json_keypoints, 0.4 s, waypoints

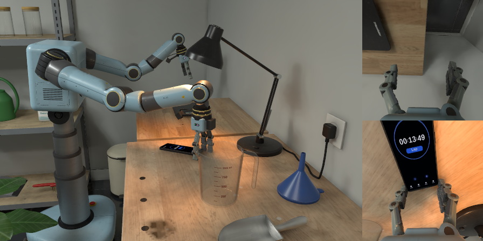R 600 -569 887, 2 -1 -100, 65 76 0, 69. L 694 241 1010, 29 0 -96, 0 100 0, 104. Camera 383 -1554 1361, 14 94 -33, 99 -14 0
{"right": {"points": [598.2, -567.3, 1007.4, 571.2, -602.2, 887.3, 628.9, -534.8, 887.5]}, "left": {"points": [658.8, 240.9, 1125.2, 693.6, 303.2, 1010.5, 693.6, 179.2, 1010.2]}}

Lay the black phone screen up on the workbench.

{"right": {"points": [598.2, -567.3, 1007.2, 564.7, -610.5, 887.2, 635.9, -527.5, 887.3]}, "left": {"points": [657.9, 241.1, 1124.9, 692.8, 303.4, 1010.3, 692.7, 179.4, 1009.9]}}
